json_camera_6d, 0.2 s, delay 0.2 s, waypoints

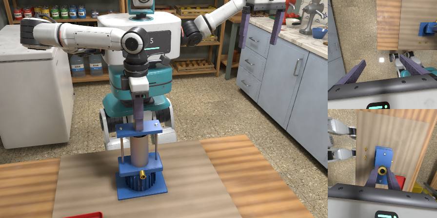R -79 43 843, -2 86 51, 22 50 -84, 29. L 343 -242 993, -2 86 50, -93 17 -32, 128. Base. Camera 732, 2 -86 -50
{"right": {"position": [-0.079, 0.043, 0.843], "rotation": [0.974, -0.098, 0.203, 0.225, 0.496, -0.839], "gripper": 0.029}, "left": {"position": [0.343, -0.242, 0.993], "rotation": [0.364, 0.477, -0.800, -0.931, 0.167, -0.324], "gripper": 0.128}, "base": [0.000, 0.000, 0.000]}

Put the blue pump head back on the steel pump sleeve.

{"right": {"position": [-0.079, 0.046, 0.845], "rotation": [0.976, -0.093, 0.194, 0.215, 0.493, -0.843], "gripper": 0.000}, "left": {"position": [0.342, -0.242, 0.992], "rotation": [0.364, 0.476, -0.801, -0.931, 0.167, -0.324], "gripper": 0.128}, "base": [0.000, 0.000, 0.000]}
